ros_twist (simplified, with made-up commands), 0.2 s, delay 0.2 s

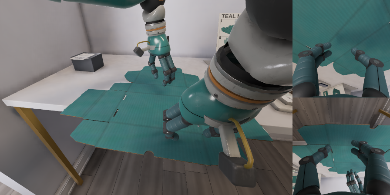R 363 -59 49, 37 1 -93, -4 100 -1, 50, tips 0 -34 146, 12 33 146, -12 33 146. L 595 10 59, 6 -17 -98, 79 62 -6, 50, tips 0 34 146, 12 -33 147, -12 -33 147. Base. Head 8 34. Camera 194 13 241, 82 11 -56, 13 -99 0

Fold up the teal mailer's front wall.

right_twist: {linear: {x: 0.000, y: 0.000, z: 0.000}, angular: {x: 0.00, y: 0.00, z: 0.00}}
right_gripper: {position: 0.050}
right_thumb: {thumb_x: 0.000, thumb_y: 0.000, thumb_z: 0.000}
right_index: {index_x: 0.000, index_y: 0.000, index_z: 0.000}
right_middle: {middle_x: 0.000, middle_y: 0.000, middle_z: 0.000}
left_twist: {linear: {x: 0.000, y: 0.000, z: 0.000}, angular: {x: 0.00, y: 0.00, z: 0.00}}
left_gripper: {position: 0.050}
left_thumb: {thumb_x: 0.000, thumb_y: 0.000, thumb_z: 0.000}
left_index: {index_x: 0.000, index_y: 0.000, index_z: 0.000}
left_middle: {middle_x: 0.000, middle_y: 0.000, middle_z: 0.000}
cmd_vel: {linear: {x: -0.085, y: 0.029}, angular: {z: 0.01}}
head: {pan: 0.00, tilt: 0.00}
